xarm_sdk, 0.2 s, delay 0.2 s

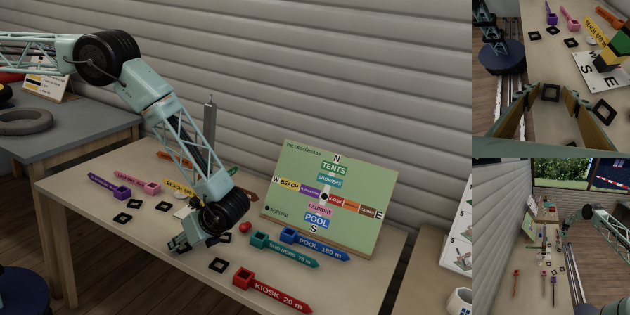R 339 -747 30, 22 60 -77, 94 -34 0, 66. Camera -446 -1372 839, 78 45 -44, 53 -84 8
arm.set_servo_cartesian([339.1, -747.1, 30.4, 179.6, -40.0, 70.4])
arm.set_gripper_position(317)

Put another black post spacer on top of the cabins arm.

arm.set_servo_cartesian([339.4, -747.0, 30.0, 179.7, -40.0, 70.6])
arm.set_gripper_position(162)
